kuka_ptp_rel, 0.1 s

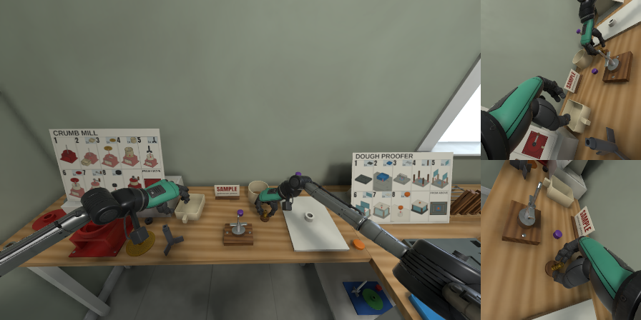R joints 50 30 -54 69 76 -57 -41, 565 -116 39, -1 -1 -100, 47 88 -1, 22, tips 15 29 124, 23 65 126, 6 66 125, -10 40 66, -21 39 60. L joints 17 64 -25 123 53 -40 -5, 488 202 178, 39 -2 -92, -66 69 -29, 35, tips 15 -22 124, 24 -72 125, 6 -72 126, -10 -40 66, -22 -39 59. Torso joints 319. Base. Camera 115 -1 596, 84 -1 -54, -1 -100 0

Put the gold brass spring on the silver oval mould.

R: GRIP(15.0)
R: SET_thumb({thumb_x 0.1, thumb_y 2.1, thumb_z 0.0})
R: SET_index({index_x 0.0, index_y -2.4, index_z 0.0})
R: SET_middle({middle_x 0.0, middle_y -2.5, middle_z 0.0})
L: GRIP(34.6)
